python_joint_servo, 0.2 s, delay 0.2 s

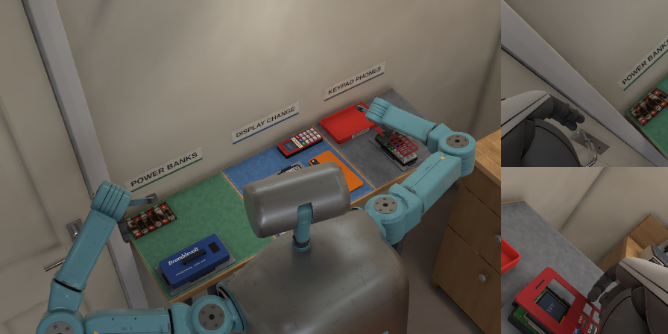R joints 91 83 -93 92 50 -86 106, 435 -628 49, 4 -3 -100, 0 -100 3, 34, tips 15 14 110, 16 80 110, 6 45 63. L joints 121 69 -67 123 91 -101 52, 413 299 324, 0 0 -100, -100 0 0, 96, tips 15 12 123, 21 -106 124, 4 -106 125. Torso joints 285. Base. Camera -582 491 1551, 58 -33 -74, -53 -84 -4
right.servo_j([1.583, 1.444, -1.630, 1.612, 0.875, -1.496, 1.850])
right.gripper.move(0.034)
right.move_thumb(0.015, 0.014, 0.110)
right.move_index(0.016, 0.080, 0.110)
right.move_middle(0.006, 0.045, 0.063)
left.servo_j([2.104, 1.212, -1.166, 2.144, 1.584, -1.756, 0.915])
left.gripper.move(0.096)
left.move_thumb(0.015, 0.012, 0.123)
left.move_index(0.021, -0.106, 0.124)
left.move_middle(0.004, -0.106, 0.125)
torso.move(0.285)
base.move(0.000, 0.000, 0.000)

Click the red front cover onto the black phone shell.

right.servo_j([1.567, 1.453, -1.636, 1.621, 0.871, -1.473, 1.868])
right.gripper.move(0.019)
right.move_thumb(0.016, 0.022, 0.108)
right.move_index(0.017, 0.071, 0.108)
